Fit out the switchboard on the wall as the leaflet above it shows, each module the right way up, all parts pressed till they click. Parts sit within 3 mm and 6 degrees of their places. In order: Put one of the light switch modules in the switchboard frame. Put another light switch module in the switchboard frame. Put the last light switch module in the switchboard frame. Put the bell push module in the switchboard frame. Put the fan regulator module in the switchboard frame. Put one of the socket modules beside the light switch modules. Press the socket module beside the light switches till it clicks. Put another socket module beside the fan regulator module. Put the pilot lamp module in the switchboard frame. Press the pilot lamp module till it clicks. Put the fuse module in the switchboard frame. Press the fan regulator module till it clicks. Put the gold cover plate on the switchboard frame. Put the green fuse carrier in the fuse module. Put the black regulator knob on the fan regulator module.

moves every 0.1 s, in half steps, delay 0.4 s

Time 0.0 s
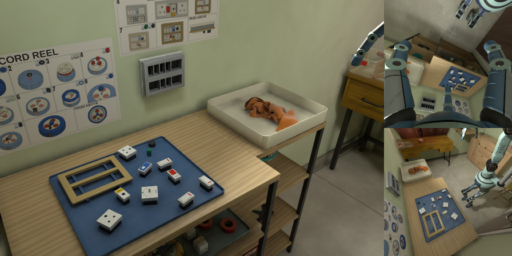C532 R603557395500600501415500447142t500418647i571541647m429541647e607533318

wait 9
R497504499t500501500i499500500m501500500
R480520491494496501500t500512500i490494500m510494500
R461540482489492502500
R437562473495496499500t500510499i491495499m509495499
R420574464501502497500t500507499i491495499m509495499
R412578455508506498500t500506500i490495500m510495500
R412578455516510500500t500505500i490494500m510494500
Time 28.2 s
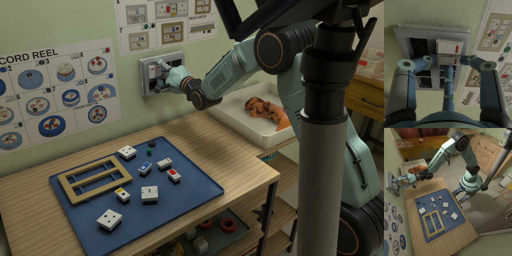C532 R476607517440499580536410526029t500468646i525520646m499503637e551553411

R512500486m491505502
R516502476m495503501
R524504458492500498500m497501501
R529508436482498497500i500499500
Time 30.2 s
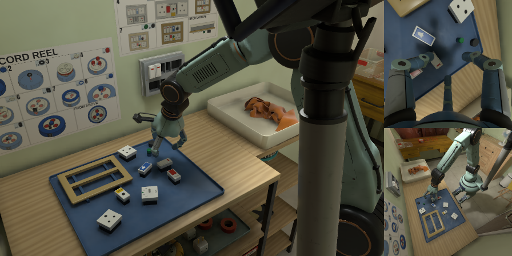C532 R480647456478593529541482589062t500461646i534520646m466519647e552543394

hold
R497510499498498501500
R496520498
R499522498
R499520498
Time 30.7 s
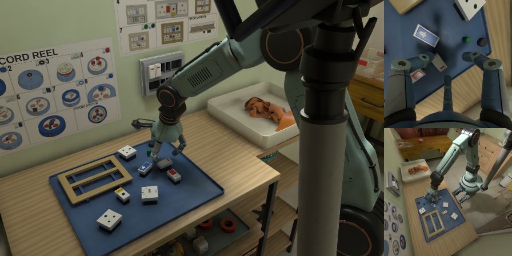C532 R480651456481595526541484590062t500461646i534520646m466519647e550545395

R500516500
R500512500
hold
hold
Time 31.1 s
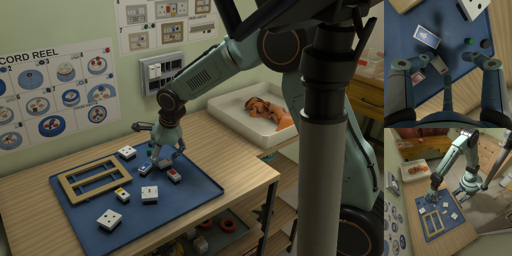C532 R479654455480595525541484590062t500461646i534520646m466519647e549546397

hold
hold
hold
Rt500512500i490494500m510494500
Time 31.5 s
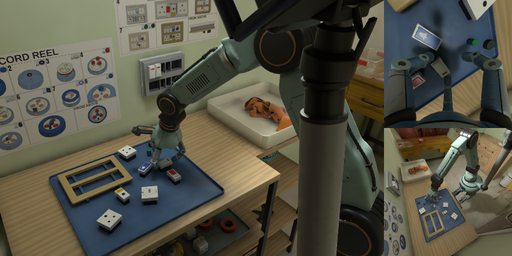C532 R479657455480595525541484590062t500461646i534520646m466519647e548547397

hold
Rt500512500i490494500m511494500
Rt500498499i490494500m499500499
Rt500503499i497498500m503496499
Rt500509497i495497497m509492496
Rt500516496i490495494m517489494
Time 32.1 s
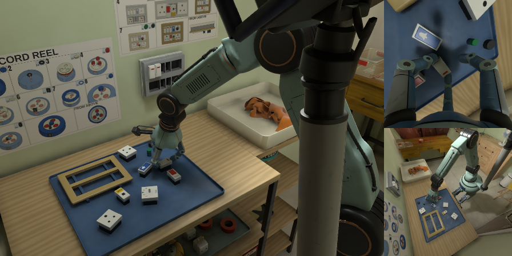C532 R479657455480595525541484590047t500468647i526515647m471518647e548547397

Rt500517494i487493492m520486491
Ri490494495m518484491
Ri496497498m515481492
Rm512479493
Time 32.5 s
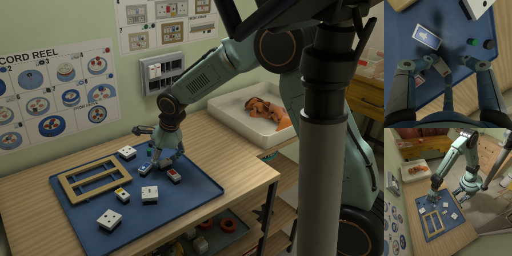C532 R479657455480595525541484590041t500469647i519511645m473519647e548547397

hold
hold
R502472503505498504500m512478493
R506444510512492509500
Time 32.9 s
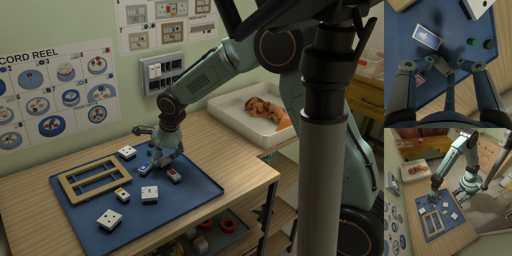C532 R479657455480595525541484590030t500471646i508505639m478522646e548547397

R513424522529474513500
R520418533544456515500
R521424539552448513500m513478492
R519436540554448507500
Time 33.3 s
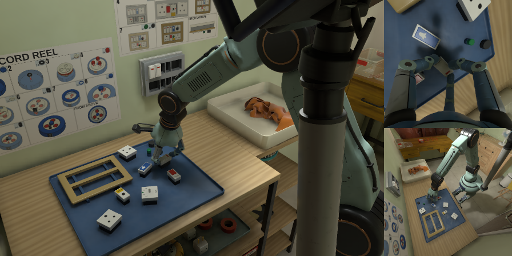C532 R480653456478593528540483590030t500471646i508504639m476521646e549546396

R518444545559448502500
R520444553567450499500
R522444559574450495500
R522444568581454491500
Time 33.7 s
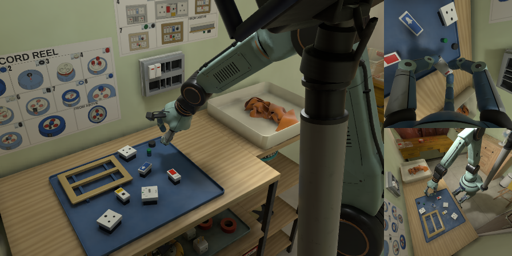C532 R483636464457578545513456589031t500471646i508504639m475520647e561538388

R518448576585458491500
R515450582589462488500
R505454593590466490500m513478492
R494458602586472492500
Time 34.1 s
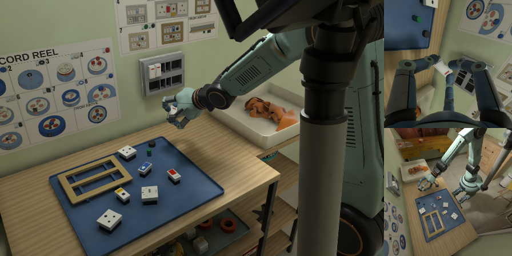C532 R487623476438551559483417553031t500470647i508504639m475519647e567536386

R482472590564482498500
R476486568539492502500
R481496542517498501500
R491500520505500501500
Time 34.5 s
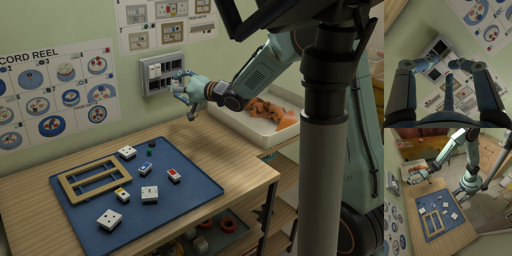C532 R488611494423515562469406485031t500470647i508504639m475519647e564540396

R495500508
R496500505
R496500505
Rm513478491
